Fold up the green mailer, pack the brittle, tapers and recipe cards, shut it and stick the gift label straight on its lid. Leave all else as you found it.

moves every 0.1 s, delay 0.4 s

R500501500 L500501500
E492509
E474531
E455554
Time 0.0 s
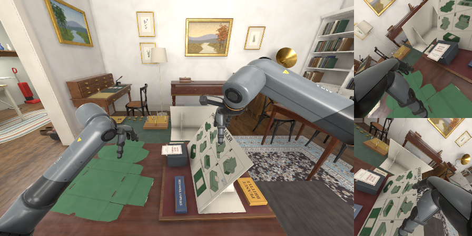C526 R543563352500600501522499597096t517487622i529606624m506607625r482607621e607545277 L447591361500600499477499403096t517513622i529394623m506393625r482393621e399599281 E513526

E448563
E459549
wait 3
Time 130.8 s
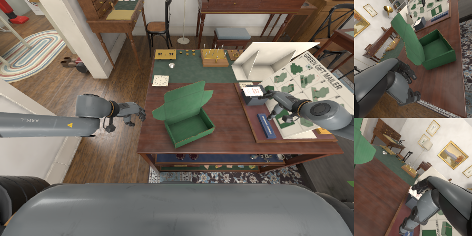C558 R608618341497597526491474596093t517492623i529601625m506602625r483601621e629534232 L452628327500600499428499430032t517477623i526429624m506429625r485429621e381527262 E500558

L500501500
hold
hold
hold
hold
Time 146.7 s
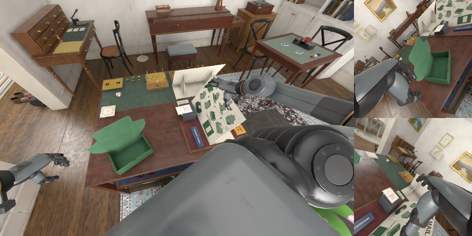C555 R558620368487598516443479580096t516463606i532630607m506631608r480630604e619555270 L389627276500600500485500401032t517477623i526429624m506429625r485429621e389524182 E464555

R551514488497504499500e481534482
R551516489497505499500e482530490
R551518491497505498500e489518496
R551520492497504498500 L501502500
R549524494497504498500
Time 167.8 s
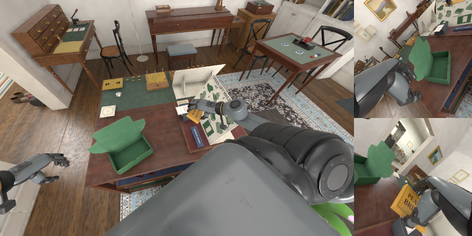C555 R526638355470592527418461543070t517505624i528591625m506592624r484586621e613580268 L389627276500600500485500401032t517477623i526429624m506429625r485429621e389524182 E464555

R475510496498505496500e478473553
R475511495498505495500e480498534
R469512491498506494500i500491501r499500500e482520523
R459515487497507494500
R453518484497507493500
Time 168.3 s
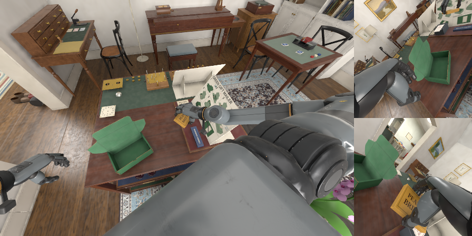C555 R508644350477594524420468551070t517505624i528591625m506592624r484586621e607559305 L389627275500600500485500401032t517477623i526429624m506429625r485429621e389524182 E464555

R450518483497507493500i500490500m500493500r499500500
R449518483497508493500
R450517483497508492500e448548510
R452516483498508492500i500491500r500499500e444541508
R453516483498508493500e441536502
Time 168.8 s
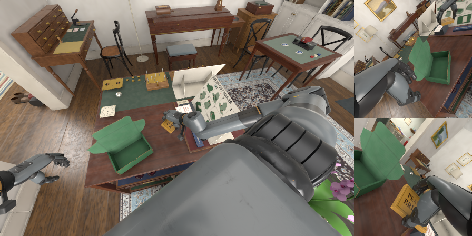C555 R491651346490597522425478562070t517505624i528591625m506592624r484586621e596575314 L389627276500600500485500401032t517477623i526429624m506429625r485429621e389524182 E464555

R454516482498508493500e440531497
R455515482499507493500e440525494
R457516481499505494500e444518492
R458516480500502496500e449512490
R460515479500500498500e455508488
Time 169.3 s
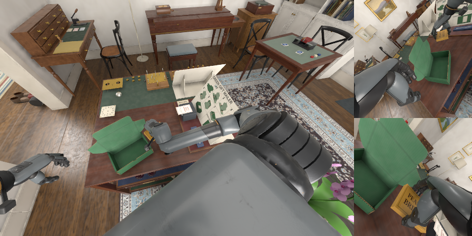C555 R463661335509598516435494575070t517505624i528591625m506592625r484586621e561604317 L389627276500600500485500401032t517477623i526429624m506429625r485429621e389524182 E464555

R462515478e459506486
R464515478e462503485
R465515478e463500486
R474510484e472497493
R489504493e488497499
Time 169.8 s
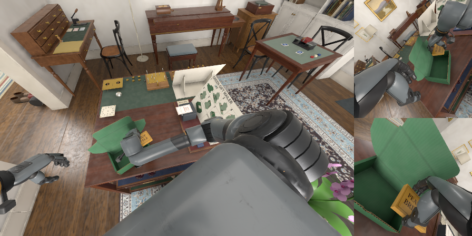C555 R442669325518597514439500579070t517505624i528591625m506592625r484586621e538610312 L389627276500600500485500401032t517477623i526429624m506429625r485429621e389524182 E464555

Re499498502
R502501501i500490501
hold
R497512502
R491530504
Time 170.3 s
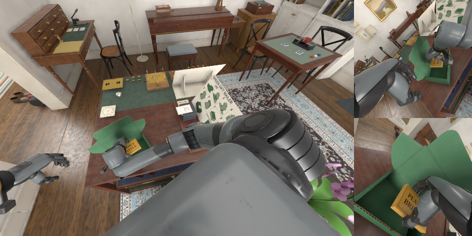C555 R427675316518597514439500579070t517505624i528591625m506592625r484586621e522610306 L389627276500600500485500401032t517477623i526429624m506429625r485429621e390524182 E464555

R491538503
R496536501
R499533500
R501532500
R501527500
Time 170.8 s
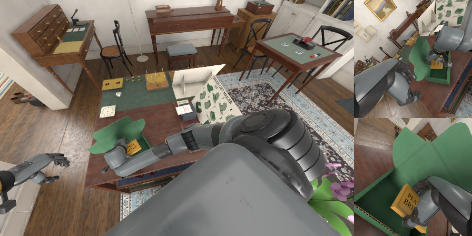C555 R425683317518597513439500579070t517505624i528591625m506592625r484586621e517611302 L389627276500600500485500401032t517477623i526429624m506429625r485429621e389524182 E464555

R500520500t500516499i500491500m500494499
R499512500t500508500i500496500m500497500
Rt500499500i500501500m500501500r500501500
R500502500500501500500
Rt500499500i500502500m500502500r500502500
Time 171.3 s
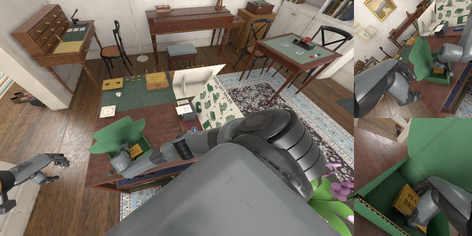C555 R425700318518597513439500579070t517505624i528591625m506592625r484586621e511611295 L389627276500600500485500401032t517477623i526429624m506429625r485429621e389524182 E464555

Rt500498500i500502500m500502500r500503500
Rt500497500i500503500m500503500r500505500
Rt500492500i501506500m500505500r499511500
Ri500504500
Rt500495500m500503500r499507500
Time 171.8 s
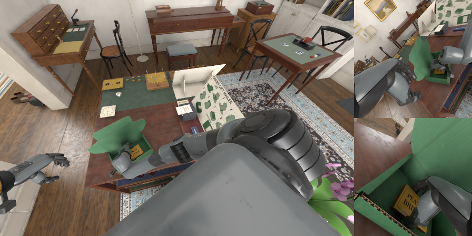C555 R425702318518597514440500580074t517503624i528593625m506594625r484587621e510611294 L389627276500600500485500401032t517477623i526429624m506429625r485429621e389524182 E464555

hold
hold
hold
hold
hold
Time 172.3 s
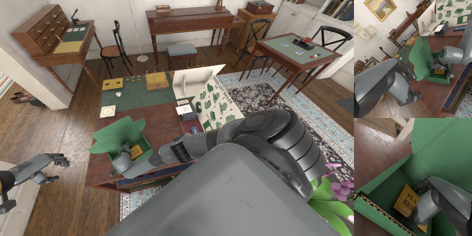C555 R425702318518597513439500580088t517494624i528599625m506599625r483599621e510611294 L389627276500600500485500401032t517477623i526429624m506429625r485429621e389524182 E464555

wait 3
R499501499
hold
hold
R500498500
R500485500e510499516
R500472500
R500466500
R501464499
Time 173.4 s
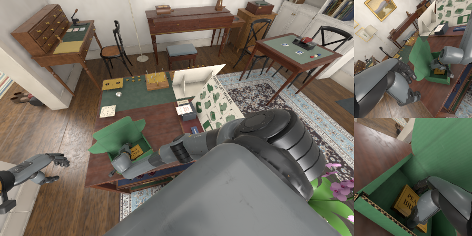C555 R425701317518597513439500580088t517494624i528599625m506599625r483599621e510611294 L389627276500600500485500401032t517477623i526429624m506429625r485429621e389524182 E464555

R507463492
R513462486t500502500i500498500m500498500r500497500e521501514
R518461492500499500500t500507500i499492500m500492500r501491500e524499517
R523463503500497500500t500511500i499490500m500489500r501489500e529497519
R535474512499492500500t500503500i500499500m500499500r500496500e544494524
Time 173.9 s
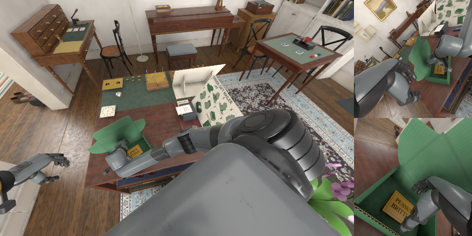C555 R426682316518598513439500580088t517494624i528599625m506599625r483599621e519611303 L389627276500600500485500401032t517477623i526429624m506429625r485429621e389524182 E464555

R547487517498486501500t500498500i500500499m500499500r500499500e560489527
R553495518497483502500t500502500i500497500m500497500r500499500e568482525
R554497518497483502500t500502500i500496500e568475521
R554499518497483502500t500502499i500497500r500498500e566468517
R553500518497483501500t500502500e562461513
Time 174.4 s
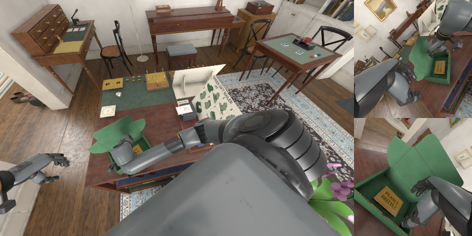C555 R442665318514598514430500571075t517501624i528592625m506593625r484590621e541609315 L389627276500600500485500401032t517477623i526429624m506429625r485429621e389524182 E464555

R552500517497483501500t500500499e557454509
R552500517496483501500t500506500i500496500m500498499e551449506
R553501518496483501500t500501500i500500501m500500499e544447503
R553502519496484501500t500501500i500501500e536446501
R553503519496484501500m500501501e527447499
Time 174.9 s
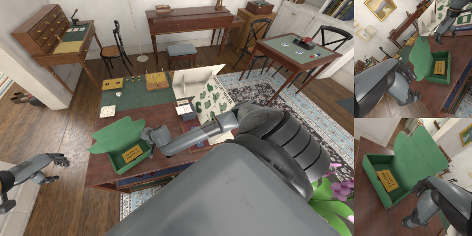C555 R470664328506599513410500545067t517504624i527588625m506588625r484588621e575591323 L389627276500600500485500401032t517477623i526429624m506429625r485429621e389524182 E464555

R552503519496483501500
R552504519496483500500
R552504520496483500500
R552504521496484500500e495461507
R553505521497484500500e496472504
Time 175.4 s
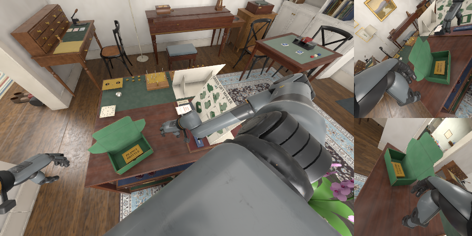C555 R498664337501600508401500513066t517506624i527588625m506588625r484588621e592564323 L389627276500600500485500401032t517477623i526429624m506429625r485429621e389524182 E464555

R555510517496485499500
R551515517497488499500
R539528513498493499500
R524538508
R511527504 L500502501
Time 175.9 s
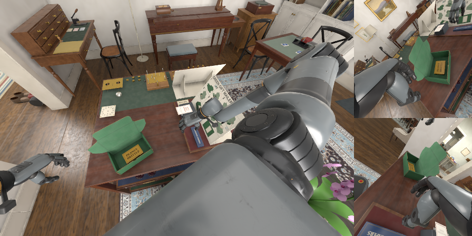C555 R527666347499600502402499482066t517506624i527588625m506588625r484588621e592548325 L389627276500600500485500401032t517477623i526429624m506429625r485429621e389524182 E464555

R503510502
hold
R500501499
hold
hold
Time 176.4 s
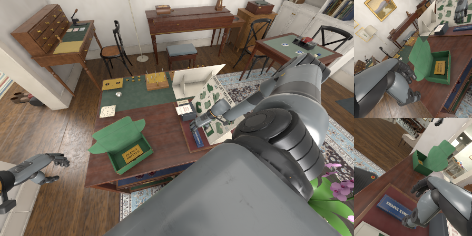C555 R538678352500600500403500476066t517506624i527588625m506588625r484588621e590556326 L389627276500600500485500401032t517477623i526429624m506429625r485429621e389524182 E464555

hold
hold
hold
R501501500
hold
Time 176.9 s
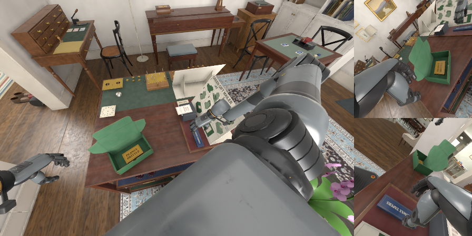C555 R538678352500600500403500476066t517506624i527588625m506588625r484588621e589556327 L389627276500600500485500401032t517477623i526429624m506429625r485429621e389524182 E464555

hold
R499520499500499500500
R498539499500498500500
R497543499500498500500
R498537500
R500528500
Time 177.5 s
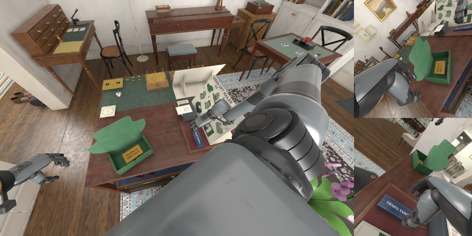C555 R539679352500600500403500476066t517506624i527588625m506588625r484588621e589559327 L389627276500600500485500401032t517477623i526429624m506429625r485429621e389524182 E464555

R501519499
R500510499
hold
hold
Rt500503500i500497500m500497499r500497500
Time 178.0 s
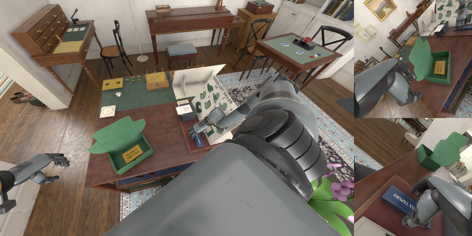C555 R538698351500600500403500474066t517506624i527588625m506588625r484588621e583574327 L389627276500600500485500401032t517477623i526429624m506429625r485429621e389524182 E464555

Rt500509500i499491500m500492499r501492500
Rt500512500i499488500m500488500r501488500
Rt500512500i499488500m500488500r501488500
Rt500510500i499488500m500488500r501488500
Rt500498500i500499500m500499500r500495500
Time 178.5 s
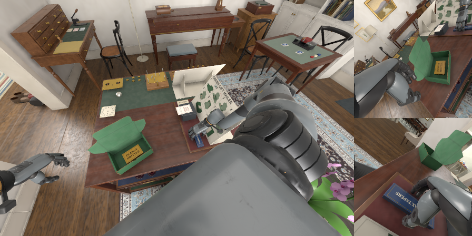C555 R538699351500600500403500474059t517509624i527585625m506585624r484585621e583575327 L389627276500600500485500401032t517477623i526429624m506429625r485429621e389524182 E464555

Rt500505499i500499499r500499500
Rt501513498i500497499m500500499r500499500
Rt501517497i500493499m500497499
Rr500498499
R500501500t501516498i499490499m500494499r500497499
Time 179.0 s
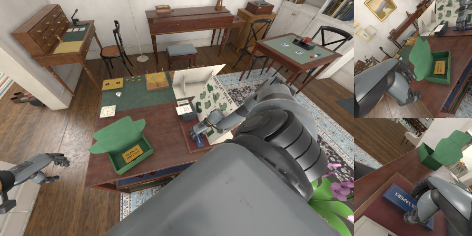C555 R538699351500600500403500474044t517515624i526575625m506575625r485574621e583575327 L389627276500600500485500401032t517477623i526429624m506429625r485429621e389524182 E464555

hold
Rr500498500
hold
hold
hold
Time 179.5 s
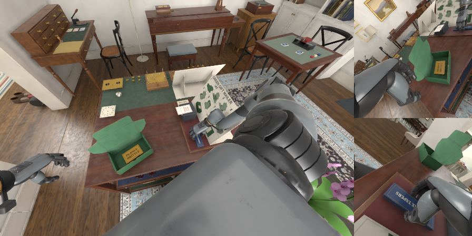C555 R538699351500600500403500474041t517517624i526575625m506575625r485574621e583575327 L389627276500600500485500401032t517477623i526429624m506429625r485429621e389524182 E464555

R500493500
R499483500
R495472499500502500500
R488465496500506500500
R478465495500510500500
R469471495500513500500
R461479496500515500500
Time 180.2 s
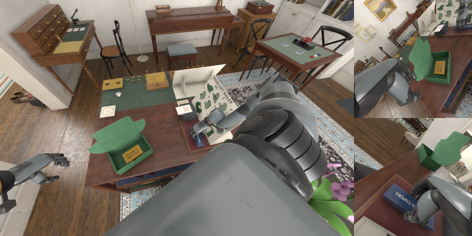C555 R537694351500600500403500475041t517517624i526574625m506575625r485575621e585568327 L389627276500600500485500401032t517477623i526429624m506429625r485429621e389524182 E464555

R456485496500515500500
R453489497500515500500
R452491497500515500500
R451492497500515501500
R450493497500515501500t500516497
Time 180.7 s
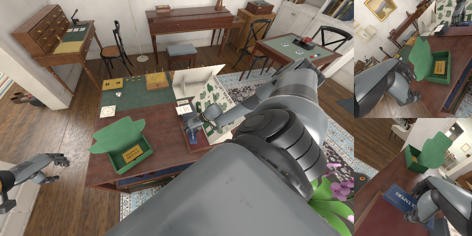C555 R524678349500600500400500494041t517517624i526574625m506575625r485575621e590559326 L389627276500600500485500401032t517477623i526429624m506429625r485429621e389524183 E464555

R449494496501515500500
R448495494501514500500
R449496492501514500500
R449497490501515500500
R450498487500515500500
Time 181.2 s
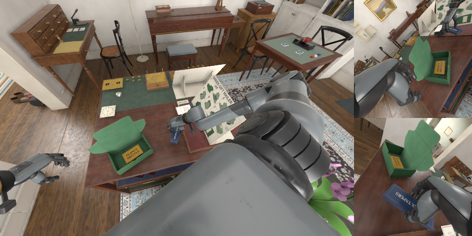C555 R495672347500600499403500526041t517517624i526574625m506575625r485575621e586573325 L389627276500600500485500401032t517477623i526429624m506429625r485429621e389524182 E464555

R451499484501515500500
R453501479501515500500
R456504475501515500500
R458506474501515500500e459530485
R459508474501514501500e457525484
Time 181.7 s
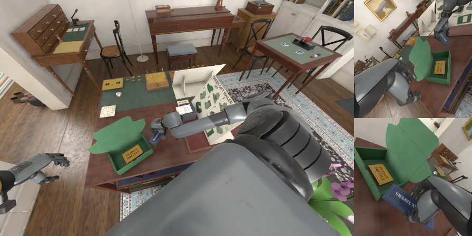C555 R470670342501600499413501549041t516517624i526574625m506575625r485575621e575590323 L389627276500600500485500401032t517477623i526429624m506429625r485429621e389524182 E464555

R460510475501513500500e456521482
R461512477500511500500e455516481
R463515479500507500500e459510483
R467515482
R480509490
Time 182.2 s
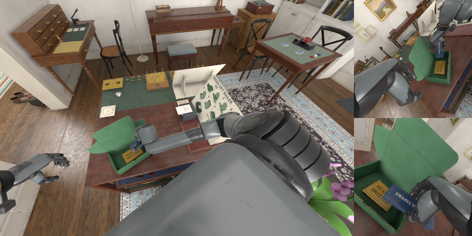C555 R444672328500600500433500574041t516517624i526574625m506575625r485575621e547610313 L389627276500600500485500401032t517477623i526429624m506429625r485429621e389524182 E464555

R494503497
hold
R502501500
R500503500
R496513500t502516497r500497499
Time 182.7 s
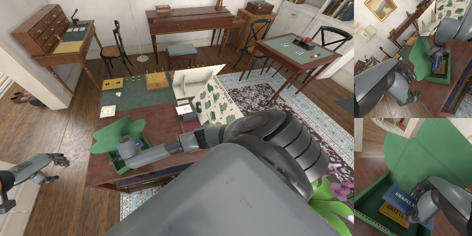C555 R429678319501600500440501580041t516517624i526574625m506575625r485575621e532613307 L389627276500600500485500401032t517477623i526429624m506429625r485429621e390524182 E464555

R492524500
R494534501
R498539501
R501531500
R501519499t501512498i500493499m500496499r500499500
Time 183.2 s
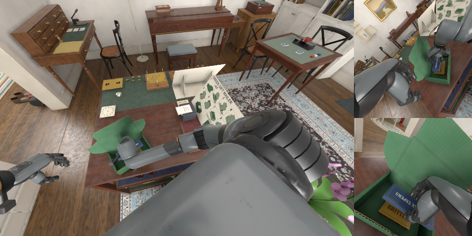C555 R427682319501600500440501580041t517517624i526574625m506575625r485574621e529614305 L389627276500600500485500401032t517477623i526429624m506429625r485429621e389524182 E464555

R501509500t500504500i500498500m500499500
Rt500499500i500501500m500501500r500501500
Rt500499500i500501500m500502500r500501500
R500502500t500499500i500502500m500502500r500502500
Rt500498500i500502500m500503500r500503500e501498505
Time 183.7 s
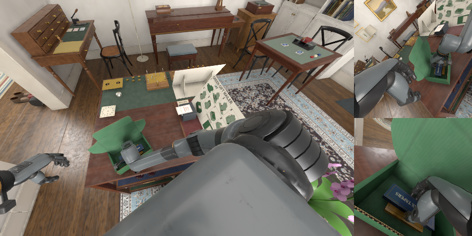C555 R426697319501600500439501579041t517517624i526574625m506575625r485574621e525615300 L389627276500600500485500401032t517477623i526429624m506429625r485429621e389524182 E464555

Rt500495500i501506500m500505500r499506500
Rt500494500i501508500m500507500r499508500
Rt500496500i501506500
hold
hold
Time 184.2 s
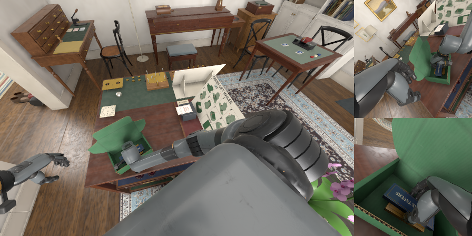C555 R427697319500600500439500580047t517514624i526577625m506578625r485577621e525614301 L389627276500600500485500401032t517477623i526429624m506429625r485429621e389524182 E464555

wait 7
R499502500
hold
hold
hold
R500489500
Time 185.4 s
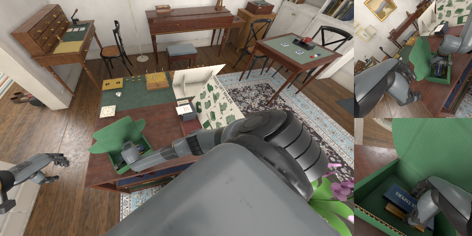C555 R426697319500600500439501580058t517509624i527584625m506584625r484584621e525614301 L389627276500600500485500401032t517477623i526429624m506429625r485429621e389524182 E464555

R500478500
R500474500
R501474499
R506469491
R514467487t500497500i500503500m500503500r500503500e521499508
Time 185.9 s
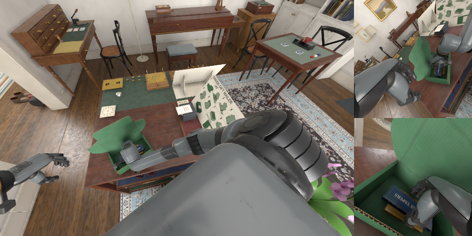C555 R426692319500600500439500580058t517509624i527584625m506584625r484584621e527614302 L389627276500600500485500401032t517477623i526429624m506429625r485429621e389524182 E464555

R523474499500502500500t500492500i501508500m500509500r499508500e527498511
R532485515500503500500t500488500i501512500m500512500r499512500e532496512
R537491524500504500500e535495511
R537491526500504500500e535492510
R537490527500504499500e535490510
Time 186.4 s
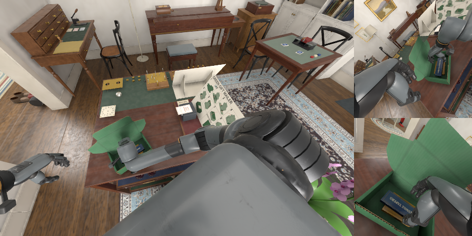C555 R432675317500600500440500580064t517506624i527587625m506587625r484587621e537614307 L389627276500600500485500401032t517477623i526429624m506429625r485429621e389524183 E464555

R536489529500504499500e534488510
R536489530500504500500e533486510
R535488532500504500500
R534488535500504499500
R533487538500504499500
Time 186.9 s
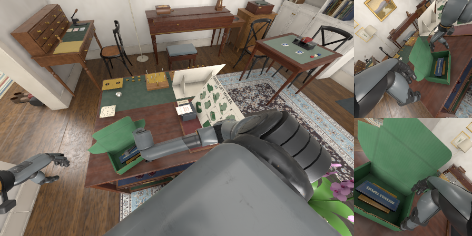C555 R452669331500600500446500584083t517497624i528596625m506596625r483597621e556609312 L389627276500600500485500401032t517477623i526429624m506429625r485429621e389524182 E464555

R531487539500504500500
R529486541500504500500e522476511
R528486542500504500500e518475512
R527486543500504500500e516477510
R527486543500504500500e513479509
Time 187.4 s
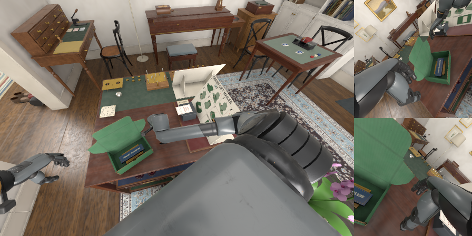C555 R471661351500600500453500588083t517497624i528596625m506596625r483597621e571600316 L389627276500600500485500401032t517477623i526429624m506429625r485429621e389524182 E464555

R526486544500504500500e511479509
R525486544500504500500e508480509
R524486545500504499500e505481509
R524487544501504499500e503482509
R524489544501504500500
